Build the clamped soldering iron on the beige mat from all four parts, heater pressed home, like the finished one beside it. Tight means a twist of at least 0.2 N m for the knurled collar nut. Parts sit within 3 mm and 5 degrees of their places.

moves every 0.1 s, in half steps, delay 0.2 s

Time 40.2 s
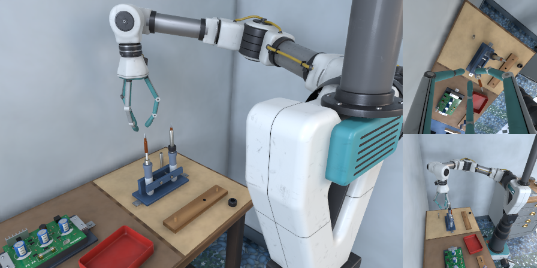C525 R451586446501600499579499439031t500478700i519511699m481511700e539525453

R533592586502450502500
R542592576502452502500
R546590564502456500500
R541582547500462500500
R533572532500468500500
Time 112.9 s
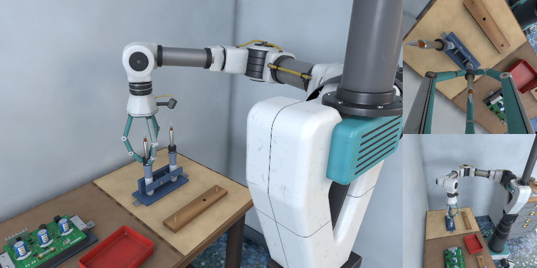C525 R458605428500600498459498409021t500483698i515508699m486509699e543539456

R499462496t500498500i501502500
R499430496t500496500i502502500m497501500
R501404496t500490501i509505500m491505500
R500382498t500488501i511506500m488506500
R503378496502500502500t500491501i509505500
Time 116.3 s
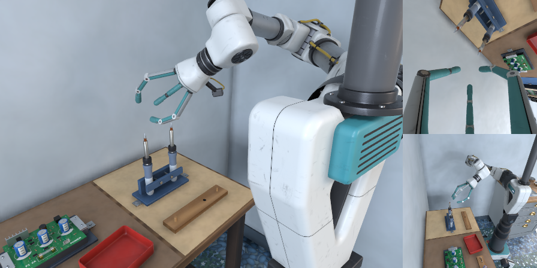C525 R464563424430562534460504409054t500466699i529516699m471516699e577525462

hold
hold
hold
hold
hold
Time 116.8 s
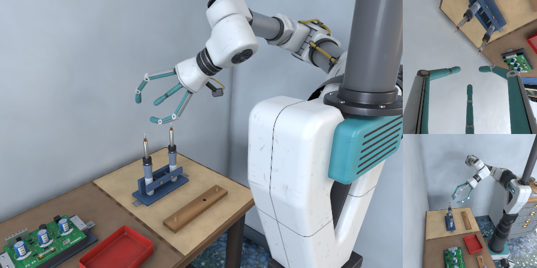C525 R464563424430562534460504409054t500466699i529516699m471516699e577525462

hold
hold
hold
hold
hold
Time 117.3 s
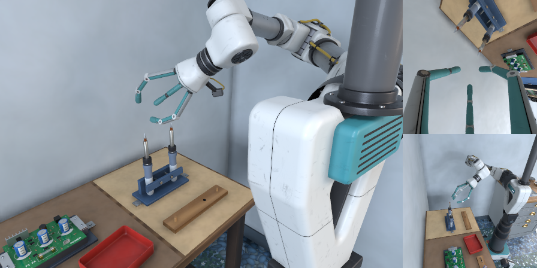C525 R464563424430562534460504409054t500466699i529516699m471516699e577525462

done
